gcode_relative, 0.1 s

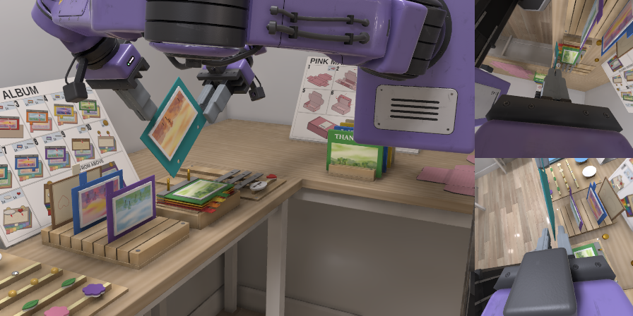R 425 45 207, 13 76 -64, 97 -23 -9, 18. L 463 191 235, -22 -61 -76, 97 -23 -9, 1. Base. Camera -8 974 400, 35 -90 -26, -93 -37 1

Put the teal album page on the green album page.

T1 G91 G1 X-1.8 Y-12.2 Z3.9 A-0.2 B-0.2 C0.0 S17.7
T2 G91 G1 X-0.1 Y-0.1 Z0.8 A0.5 B-0.2 C-0.5 S0.0
